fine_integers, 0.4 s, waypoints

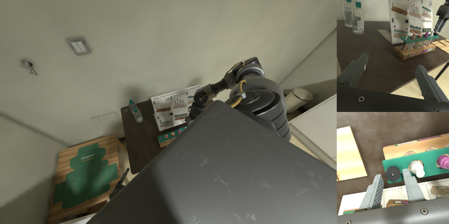R 272 -457 123, -1 0 -100, 37 93 0, 35. L 295 23 148, 47 -86 -22, -88 -48 0, 83. Base. Head -44 54. Camera 103 -51 863, 42 -40 -81, -70 -72 0
27171,-45665,12257,-5845,-30793,-12,3503,29493,2349,14788,17670,-10473,14081,8287,0,0,0,-7706,9496

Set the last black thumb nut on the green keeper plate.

25952,-48250,14853,-601,-31352,15,4603,29477,2379,14765,17666,-10469,14083,8287,-8,-4,0,-7682,9490
